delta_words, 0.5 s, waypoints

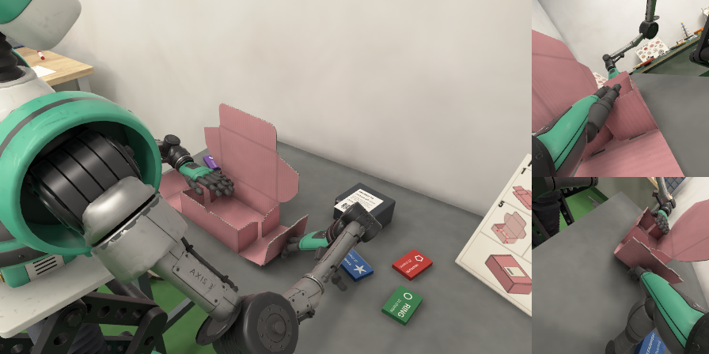R 111 717 646, 6 100 -6, -73 8 68, 96, tips 15 -36 106, 21 130 107, 4 127 110, -13 131 105, -31 125 83. L -171 718 907, 32 82 -47, -66 55 51, 30, tips 56 -104 75, 26 -143 97, 4 -153 102, -18 -145 98, -40 -122 85. Base. Camera 1510, 0 56 83, 100 0 0

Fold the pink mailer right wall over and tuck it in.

R left 29 up 17 away 28 tipaway 7 tipleft 8t500500500i500500500m500507497r500500500l500500500 L left 2 down 10 near 2 tipnear 1 tipleft 1 open 1t500501501i500500500r500500499l499501502 B500500500
